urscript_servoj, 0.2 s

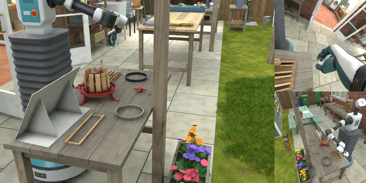R joints -11 69 110 96 -63 -51, 357 -375 974, -3 2 -100, 47 88 0, 15, tips 15 32 125, 23 62 126, 6 62 126, -10 40 66, -21 39 59. Torso joints 461. Base. Camera -1661 -1184 1509, 88 26 -40, 28 -96 -1
servoj([-0.1881, 1.2016, 1.9135, 1.6721, -1.0932, -0.8858])
rq_move(216)
set_thumb([0.015, 0.032, 0.125])
set_index([0.023, 0.062, 0.126])
set_middle([0.006, 0.062, 0.126])
set_ring([-0.010, 0.040, 0.066])
set_little([-0.021, 0.039, 0.059])
set_torso([0.461])
set_base([0.000, 0.000, 0.0000])

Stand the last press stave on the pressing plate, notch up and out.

servoj([-0.1902, 1.1861, 1.8708, 1.7602, -1.2485, -1.0157])
rq_move(215)
set_thumb([0.015, 0.031, 0.125])
set_ring([-0.010, 0.041, 0.065])
set_little([-0.021, 0.039, 0.060])
set_base([0.000, 0.000, 0.0001])
